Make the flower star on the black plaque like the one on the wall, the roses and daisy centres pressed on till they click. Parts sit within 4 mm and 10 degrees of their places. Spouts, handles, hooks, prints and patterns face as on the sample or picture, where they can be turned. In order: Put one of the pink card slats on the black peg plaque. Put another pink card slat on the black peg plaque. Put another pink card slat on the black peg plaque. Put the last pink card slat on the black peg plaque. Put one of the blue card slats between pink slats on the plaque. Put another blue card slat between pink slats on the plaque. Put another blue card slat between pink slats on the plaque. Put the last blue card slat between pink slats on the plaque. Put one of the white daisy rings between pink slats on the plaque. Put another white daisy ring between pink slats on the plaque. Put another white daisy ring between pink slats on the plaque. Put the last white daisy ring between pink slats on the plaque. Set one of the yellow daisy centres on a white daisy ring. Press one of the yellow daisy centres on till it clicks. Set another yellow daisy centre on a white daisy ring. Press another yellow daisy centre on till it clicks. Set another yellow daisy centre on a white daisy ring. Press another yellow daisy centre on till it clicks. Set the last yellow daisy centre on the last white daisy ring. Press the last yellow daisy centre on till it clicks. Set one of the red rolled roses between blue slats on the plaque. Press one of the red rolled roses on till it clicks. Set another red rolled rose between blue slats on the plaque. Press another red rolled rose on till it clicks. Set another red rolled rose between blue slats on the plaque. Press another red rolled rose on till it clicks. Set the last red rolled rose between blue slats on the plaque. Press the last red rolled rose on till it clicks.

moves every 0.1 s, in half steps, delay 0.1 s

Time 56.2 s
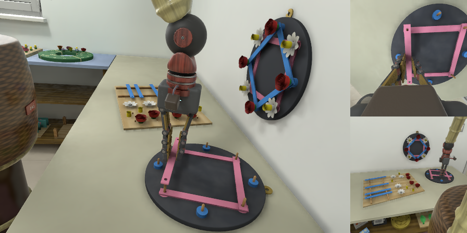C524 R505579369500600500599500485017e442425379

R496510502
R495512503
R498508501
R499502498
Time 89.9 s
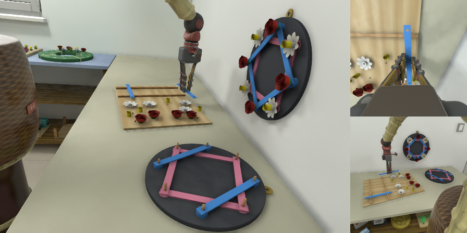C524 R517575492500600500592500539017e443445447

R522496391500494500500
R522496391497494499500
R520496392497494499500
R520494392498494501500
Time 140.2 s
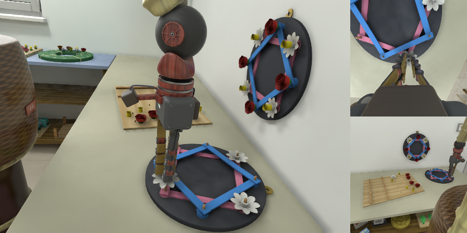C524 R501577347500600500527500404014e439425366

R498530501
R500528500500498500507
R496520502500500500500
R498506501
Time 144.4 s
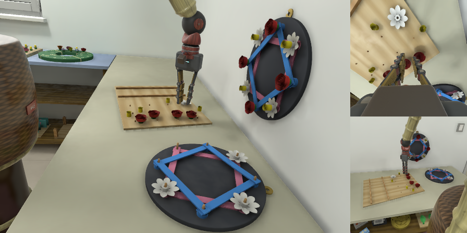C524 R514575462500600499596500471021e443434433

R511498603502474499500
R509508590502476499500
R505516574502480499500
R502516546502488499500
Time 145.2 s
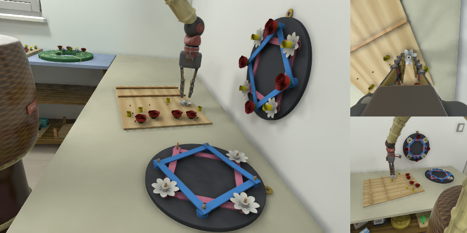C524 R516579488500600499600500493021e443445446

hold
hold
R500496496
hold
hold
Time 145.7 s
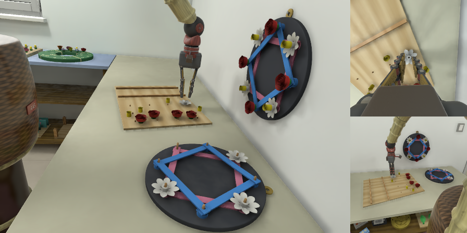C524 R516579488500600500600500493021e443445445

hold
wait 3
R497506495
R497516495
R497528495
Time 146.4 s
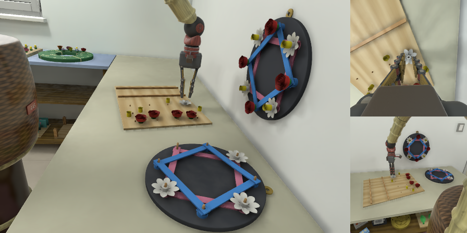C524 R516580488500600500600500493021e444447446

R499530498500500500491
R499522498
R499508498
R496500497
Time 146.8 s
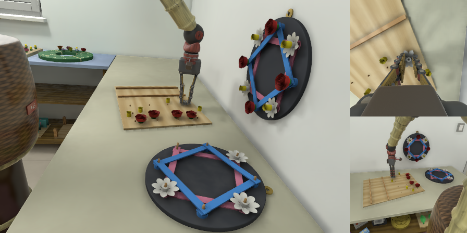C524 R517586488500600499600500493021e445450446

hold
hold
hold
hold
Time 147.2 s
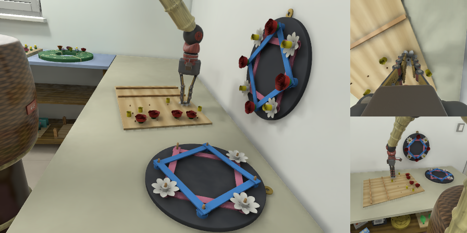C524 R516586488500600500600500493013e445451446

hold
R498488496
R497474495
R497450486502502499500
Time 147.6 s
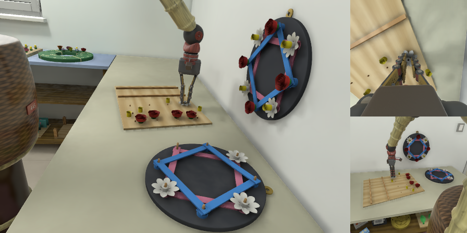C524 R516584487500600499600500493013e444449446

R495436469502504499500
R493442436500510500500
R488462404498514501500
R489480388501514502500
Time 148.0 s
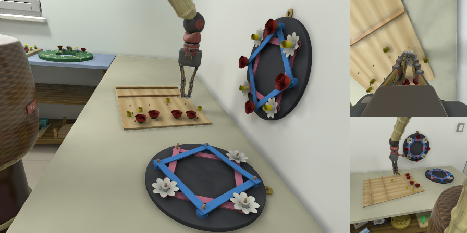C524 R515574475501600500599499487013e442436438

R491490387501514502500
R490496386498516501500
R488496387498516501500
R488496387500516500500
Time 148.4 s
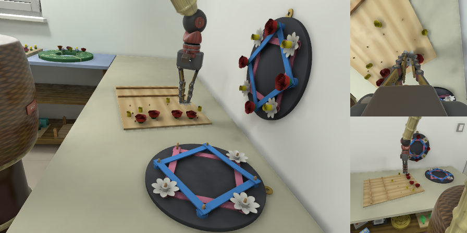C524 R513573451500600500597500476013e443429425

R487496385500516500500
R489496384498516501500
R489496384498516501500
R487498385498516501500
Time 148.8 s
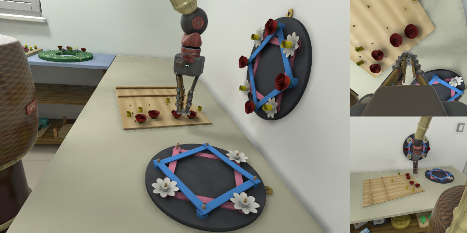C524 R511573427500600501593500464013e443425412

R488498387497516499500
R488498387497516499500
R489496388500516500500
R489498397500514500500
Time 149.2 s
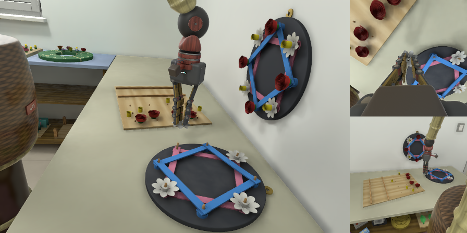C524 R509573403500600501589500453013e442423398

R490502413498512501500
R494506445498508501500
R498508474
R499504494
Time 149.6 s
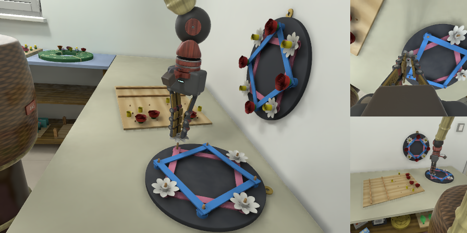C524 R508575390500600501585501448013e442423391

Re512502501
hold
R497496499
hold
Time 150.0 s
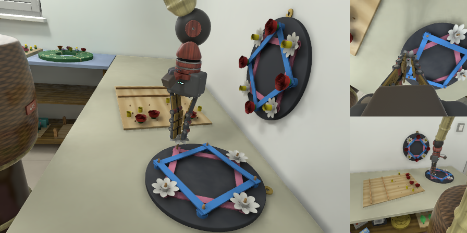C524 R508575389500600500585500448013e443423391

hold
hold
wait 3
R497498504
hold
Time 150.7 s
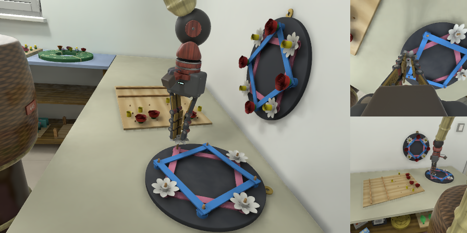C524 R508575389500600500585500448013e443423391

hold
hold
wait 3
R497498499499498498500
R498500501499494498500
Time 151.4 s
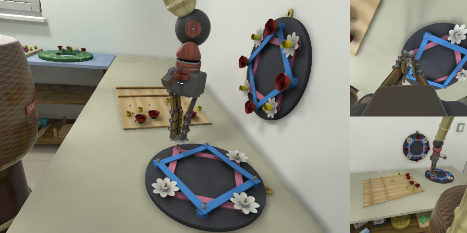C524 R508575390500600500586500449013e443423391

R496512502500494500500
R496524502500496500500
R497530499
R500526500500498500507
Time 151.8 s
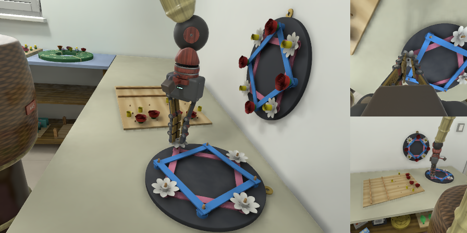C524 R508580390500600500587500451013e445427391

R497518499
R497506499
R497500499
hold
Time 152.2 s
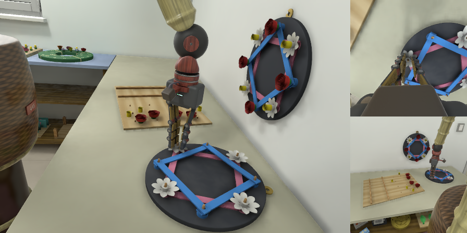C524 R508583390500600500588500452021e446429391

hold
R498496501
hold
hold
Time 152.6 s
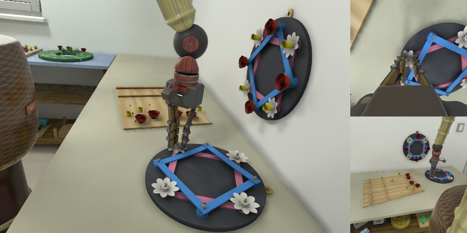C524 R508583390500600500588500452021e446429391

hold
R498486501
R495476503
R487462514
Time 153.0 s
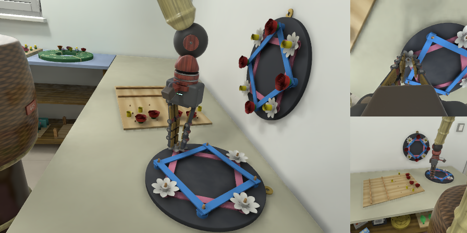C524 R508582390500600500588500452021e446428391

R472456528500500500510
R453464552
R436478572
R429490580500500500500
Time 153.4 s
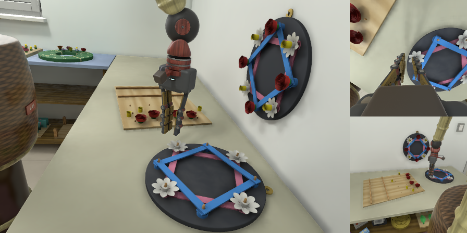C524 R499575400500600500588500452021e439419397

R429496580
R428498578
R428498578
R426498579
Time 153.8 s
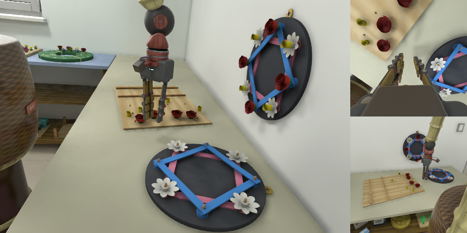C524 R484574417501600499588499452031e432414408

R426498579
R428498578
R430500577
R437508569
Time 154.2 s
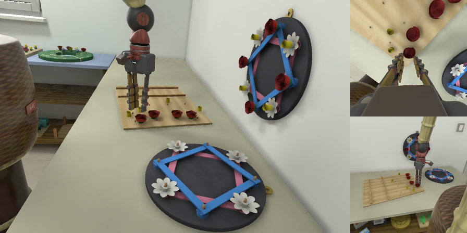C524 R470575432501600499588499452031e427411416

R447516555
R466518534
R483514516
hold
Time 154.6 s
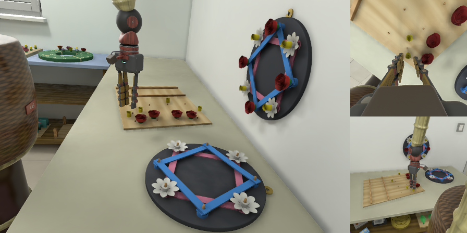C524 R461578443500600499588499452031e424412426

hold
R499496498
hold
hold
R499506498
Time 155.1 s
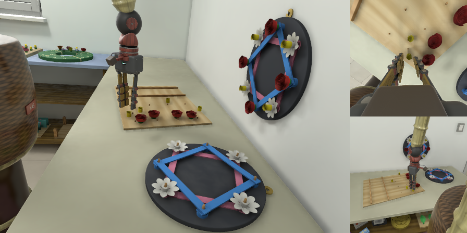C524 R460579443500600500588500452031e424413426

R501514497
R501522497
R499526498502500499483
R496520497
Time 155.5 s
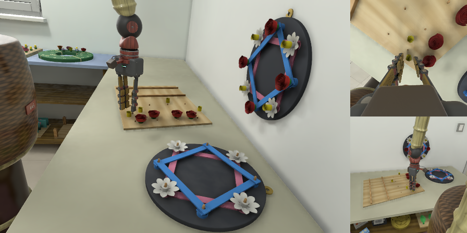C524 R461582443500600500588500452031e426415426

R499508498
hold
hold
hold
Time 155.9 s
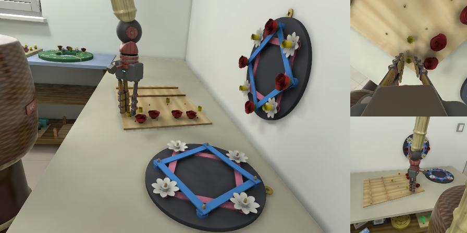C524 R461585443500600500588500452022e427418427

hold
hold
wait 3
R498498496
hold
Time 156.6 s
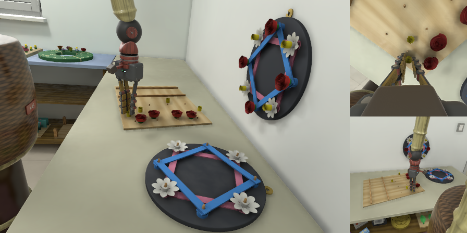C524 R461585443500600500588500452017e427418427

R498496496
hold
hold
R499486498
R498472496
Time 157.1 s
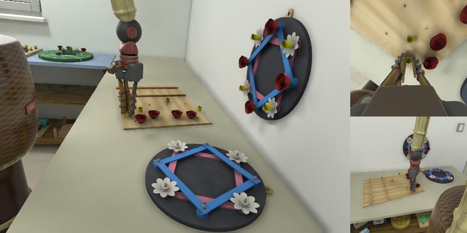C524 R461584443500600500588500452017e427417427

R502452495
R507442487
R526448464
R544464438
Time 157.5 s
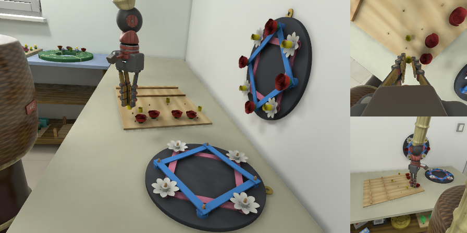C524 R463574439501600500588500452017e423410422

R562480420
R569492412498500501500
R570498409
R569498407
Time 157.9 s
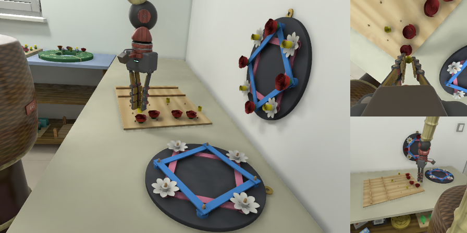C524 R478572422499600501588501452017e429411410

R569496407
R569496407
R570498409
R570498409
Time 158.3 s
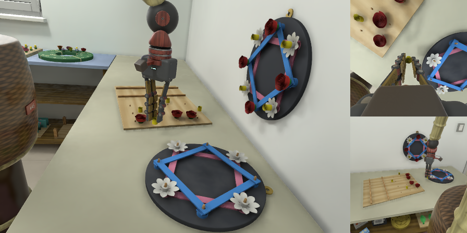C524 R493572403499600501588501452017e435415398

R572496408
R569498407
R570498409
R568498410
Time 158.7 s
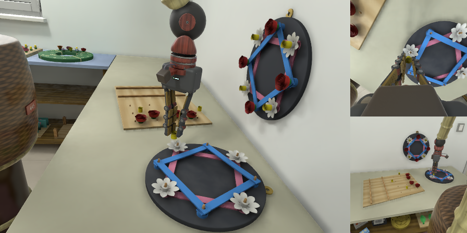C524 R509572383499600501588501452017e442422387

R568496410
R568496410
R569496412
R569496412
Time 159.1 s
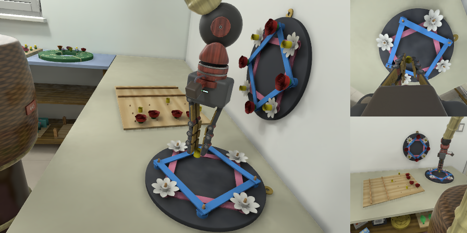C524 R524572364499600501588501452017e448431377

R569496412
R568496415
R561498423
R550500436
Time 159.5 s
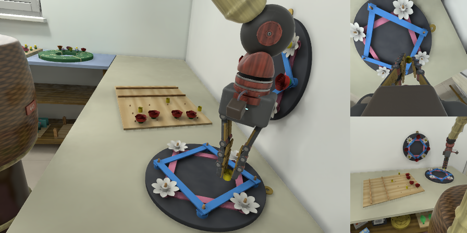C524 R539572346499600501588501452017e454445367

R532504458
R515506481
R503504496
R498498501
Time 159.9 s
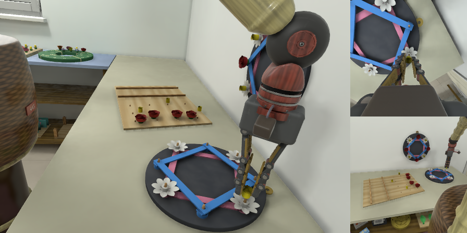C524 R544574340500600500588500452017e455452364

hold
hold
hold
hold
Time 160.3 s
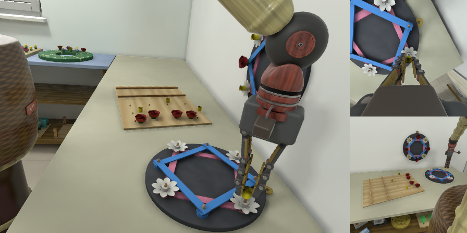C524 R544574340500600500588500452017e455452364

R497494504
R497494506
hold
hold
hold
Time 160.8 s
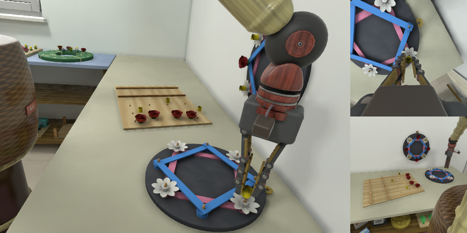C524 R544574340500600500588500452017e455452365

hold
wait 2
R499502503
R502508504
R502514504
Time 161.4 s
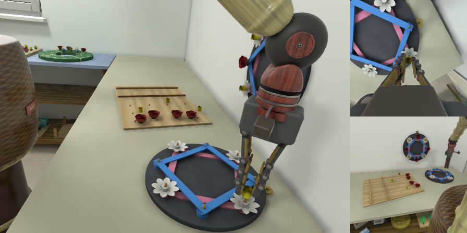C524 R544576340500600500588500452017e456453365

R499516503
R496512502
R496504502499500498500
hold
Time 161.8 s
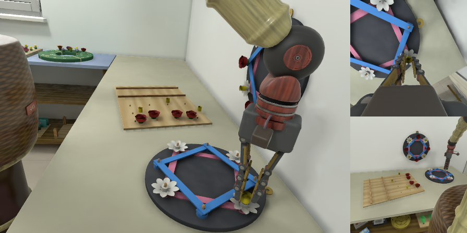C524 R545579340500600500588500452017e456456364

hold
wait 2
R496496502500500500510
R496496502500500500507
hold
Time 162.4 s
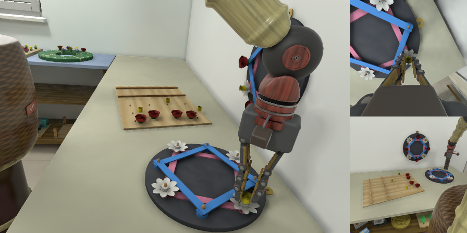C524 R545579340500600500588500452017e456455365

hold
hold
hold
R498490501
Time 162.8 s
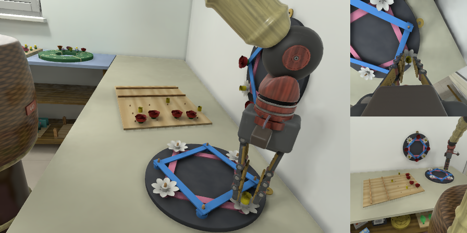C524 R545579340500600500588500452024e456455365

R496484502
R496480502500500500489
R496482502
hold
